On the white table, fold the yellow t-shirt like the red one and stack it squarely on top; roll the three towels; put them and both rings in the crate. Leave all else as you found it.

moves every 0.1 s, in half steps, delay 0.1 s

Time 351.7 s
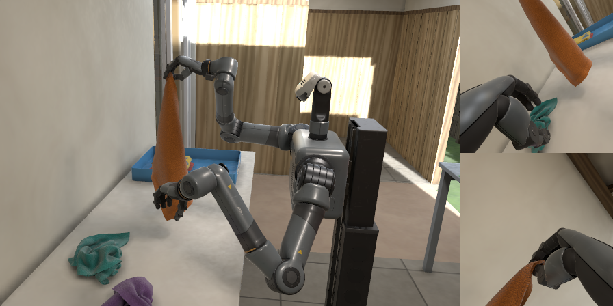C518 R445549621427564523439423519000t516550619i524557625m506552623r487550621e505607662 L459640534478594527560534428045t517484624i526422625m506422624r485422621e543666487

R495496507500532500500
R493496507500532500500
R493496509500532500500
R493494509500532500500
R493494507500532500500e488502439
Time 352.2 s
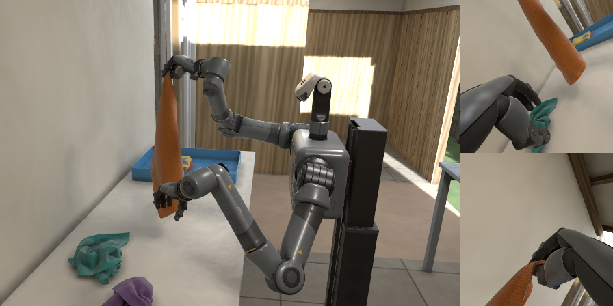C518 R444548624437564544448423537000t516550619i524557625m506551623r487550621e504599656 L459640534478594527560534428045t517484624i526422625m506422624r485422621e543666487

R493496507500534500500e487518423
R491502507500532498500e491518429
R494500505500520500500e496508458
hold
hold
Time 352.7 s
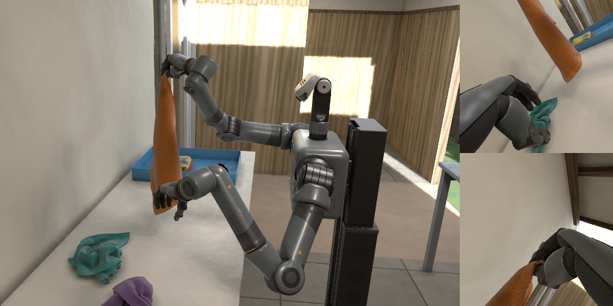C518 R442547625451564559459423549000t517550619i524557625m506551623r487550621e502601641 L459640534478594527560534428045t517484624i526422625m506422624r485422621e543665487

hold
hold
hold
hold
hold
